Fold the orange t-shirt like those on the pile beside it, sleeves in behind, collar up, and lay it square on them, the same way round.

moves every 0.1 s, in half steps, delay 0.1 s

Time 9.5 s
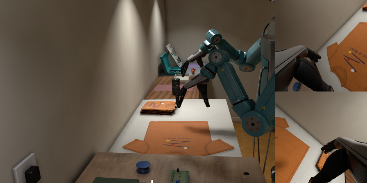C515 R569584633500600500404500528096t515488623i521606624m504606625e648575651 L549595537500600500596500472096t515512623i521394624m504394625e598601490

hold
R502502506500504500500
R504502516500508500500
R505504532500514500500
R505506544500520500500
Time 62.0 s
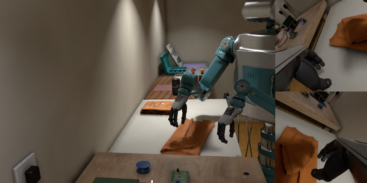C515 R537631576501600500427501431033t515523624i521571625m504571625e580612652 L581634536508600506577490563036t515479624i521428625m504427625e653611513

R457502457498474500500 L444498494498488504500t500496500i500503500m500502500e460484513
R461502457498476500500 L446498494496488504500t500504501i500498501m500500501
R463502459500476500500 L448498496496488504500
R463502459500476502500 L450498496498488504500i500498500
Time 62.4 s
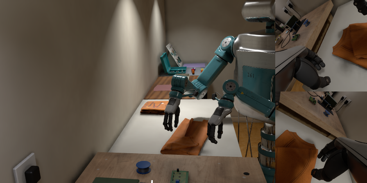C515 R528632567500600500441501419033t515523624i521571625m504571625e574607645 L570634534505600504571494570031t515476624i521430625m504429625e644608516

R465504459498476502500 L450498494498488504500
R469504461498478500500 L452500495496490504500
R471504461500478500500 L454500497496490504500
R473508461500480500500 L456502499498490504500
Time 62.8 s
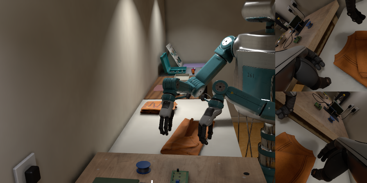C515 R521633559500600500456500410033t515523624i521571625m504571625e569600637 L559634533503600502566496575034t515477624i521429625m504428626e637605521

R475514461500480502500 L460508497498490504500
R479526467500482502500 L464522497496492504500
R483534471498486500500 L470532499498492502500
R489534480498490500500 L480532499498494502500e490492510
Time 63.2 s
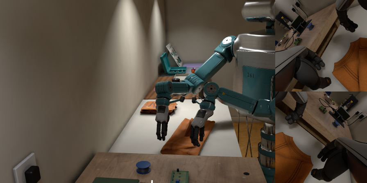C515 R517637551500600501469501405033t515523624i521571625m504571625e567594628 L551637533501600500560499580034t515477624i521429625m504428626e632602526

R490524486500492500500 L486524500e492492500
R496514494 L492514500
hold
hold
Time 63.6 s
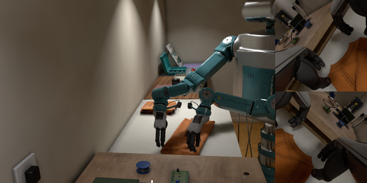C515 R515641548501600500473500404033t515523624i521571625m504571625e567592624 L548641532500600500559500581034t515477624i521429625m504428626e631601526

R500500500
hold
hold
R500504500 L500506500
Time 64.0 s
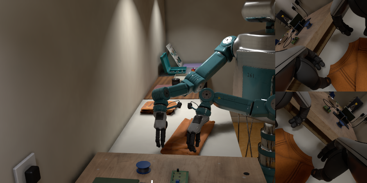C515 R515641548500600500473500404033t515523624i521571625m504571625e567592624 L548641532500600500559500581034t515477624i521429625m504428626e631601526

R500510500 L500512500
R500518500 L500516500
R500520500 L500518500
R500520500 L498520500
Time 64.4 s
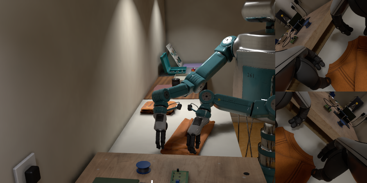C515 R515644548500600500473500404033t515523624i521571625m504571625e568593624 L548644532500600500559500581034t515477624i521429625m504428626e632602526

R502520498 L498520500e498496496
R500520498 L498520500e498494492
R500520498 L498520498e498494494
R500518500 L500518500e500500498
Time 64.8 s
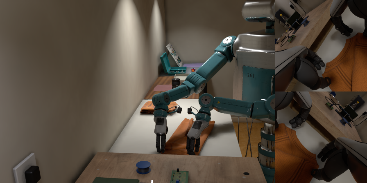C515 R515649548501600500473500404033t515523624i521571625m504571625e569593622 L548649532500600500559500581034t515477624i521429625m504428626e631601526

R500514500 L500514500e502502500
hold
R500506500
hold
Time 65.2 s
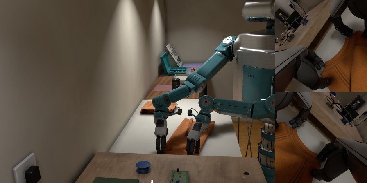C515 R515650548500600500473500404034t515522624i521571625m504571625e569592622 L548650533500600500559500581034t515478624i521429625m504428626e631601526

L502508500500498500500
hold
Rt499500500
R500506502t500504500i500496500m500495500 Lt500496500i500504500m500505500
R502506504 L502508502
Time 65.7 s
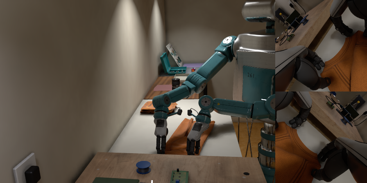C515 R515650548500600500473500404032t515523624i521570625m504570625e569593622 L548650533500600500558500581032t515477624i521430625m504429626e631601526

R502506506t500504500i500496500m500495500 L504508504t500496500i500505500m500506500
R502506508t500504500i500496500m500495500 L506508504t501496500i500505500m500506500
Ri500496500m500495500 Li500505500m500506500
R502506506t500503500i500496500m500495500 L504508502t501497500i500505500m500506499
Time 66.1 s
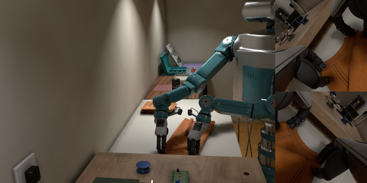C515 R516650549500600500473500404021t515527624i521565625m504563625e569594623 L549650534500600500558500581021t514472624i521436625m504437626e632602526

R502506508t500503500i500496500m500495500 L504508504t501497500i500505500m500506499
R502506508t500503500i500496500m500495500 L506508504i500505500m500505500
R502506508t500503501i500496501m500495500 L506506504t500497501i500505500m500504500
R500506508t500503501i500496501m500495500 L506506504t500498501i500505500m500505500
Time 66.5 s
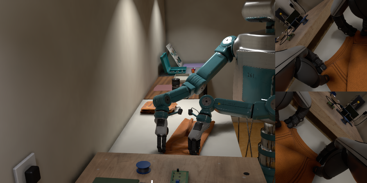C515 R516650550500600500473500404013t515531624i521560626m504558626e569595625 L549650535500600500558500581011t515468624i521442626m504443625e632602526

R500506508t500503501i500494500m500494500 L504508504t500497501i500506500m500505500
Rt500505500i500492499m500494499 L504508504t500496500i500506500m500505500
R500508504500500500500t500505500i500493499m500493499 Lt500496500i500507499m500506499
Rt500506499i500493499m500494499 Lt500495500i500507498m500507499
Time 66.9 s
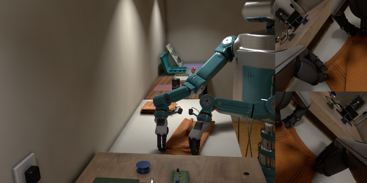C515 R516650551500600500473500404002t515535625i521553626m504551626e569596626 L550649535500600500558500581002t515464624i521448626m504447626e632603526

Rt500506500i500494499m500495500 Lt500495500
Rt500509498i500494498m500497499 Lt501485495i498511496m501506497
Rt502525490i498484493m500492495 Lt503471487i497521490m502511493
Rt504538481i497474487m501486492 Lt505460478i496529484m502516490
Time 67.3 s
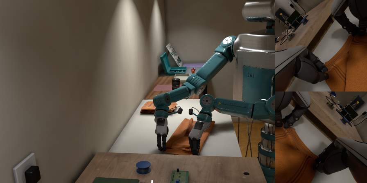C515 R516649551500600500473500404000t515537625i520552626m504550626e569596626 L550649535499600500558500581000t515463625i521450626m505449626e632603526

Rt506542477i498471485m502484491
Ri500470484
hold
Ri497474485
R502506502t505541477i497473485
